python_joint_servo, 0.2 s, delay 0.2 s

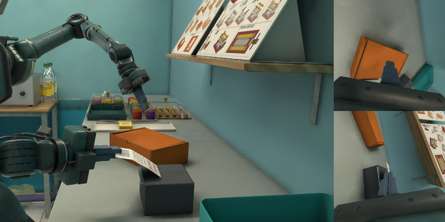R joints 12 66 -23 110 -49 20 -152, 515 -243 130, 69 71 -15, 18 4 98, 0. L joints 129 40 -134 105 99 -39 -68, 548 168 163, 47 -26 -85, 67 -52 53, 0. Torso joints 323. Base. Camera 635 -924 361, -1 98 -19, 100 2 4
right.servo_j([0.213, 1.159, -0.398, 1.912, -0.852, 0.354, -2.650])
right.gripper.move(0.000)
left.servo_j([2.252, 0.705, -2.347, 1.832, 1.728, -0.680, -1.188])
left.gripper.move(0.000)
torso.move(0.323)
base.move(0.000, 0.000, 0.000)

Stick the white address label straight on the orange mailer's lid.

right.servo_j([0.134, 1.267, -0.305, 2.011, -0.797, 0.318, -2.610])
